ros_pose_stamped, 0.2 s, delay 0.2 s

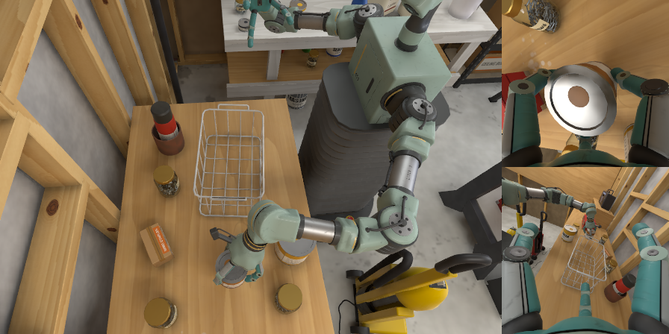R 451 -85 377, 2 99 -13, 99 -3 -12, 142, tips 0 -82 147, 71 41 147, -71 41 147. L 592 557 103, 39 24 -89, 16 -97 -19, 81, tips 0 50 146, 39 -23 146, -43 -25 146. Camera 585 720 951, -8 -49 -87, -99 10 3
right_pose: {position: {x: 0.4507, y: -0.0851, z: 0.3773}, orientation: {x: -0.566, y: -0.492, z: -0.442, w: 0.491}}
right_gripper: {position: 0.1421}
right_thumb: {thumb_x: 0.0000, thumb_y: -0.0818, thumb_z: 0.1467}
right_index: {index_x: 0.0707, index_y: 0.0408, index_z: 0.1467}
right_middle: {middle_x: -0.0707, middle_y: 0.0408, middle_z: 0.1467}
left_pose: {position: {x: 0.5922, y: 0.5570, z: 0.1035}, orientation: {x: -0.971, y: -0.059, z: -0.206, w: 0.110}}
left_gripper: {position: 0.0806}
left_thumb: {thumb_x: 0.0000, thumb_y: 0.0497, thumb_z: 0.1460}
left_index: {index_x: 0.0388, index_y: -0.0234, index_z: 0.1457}
left_middle: {middle_x: -0.0433, middle_y: -0.0248, middle_z: 0.1462}

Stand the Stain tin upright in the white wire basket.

right_pose: {position: {x: 0.4508, y: -0.0857, z: 0.3770}, orientation: {x: -0.566, y: -0.492, z: -0.443, w: 0.491}}
left_pose: {position: {x: 0.5932, y: 0.4961, z: 0.1894}, orientation: {x: -0.971, y: -0.051, z: -0.206, w: 0.108}}
left_gripper: {position: 0.0660}
left_thumb: {thumb_x: 0.0000, thumb_y: 0.0151, thumb_z: 0.1364}
left_index: {index_x: -0.0010, index_y: 0.0002, index_z: 0.1275}
left_middle: {middle_x: -0.0007, middle_y: -0.0003, middle_z: 0.1284}
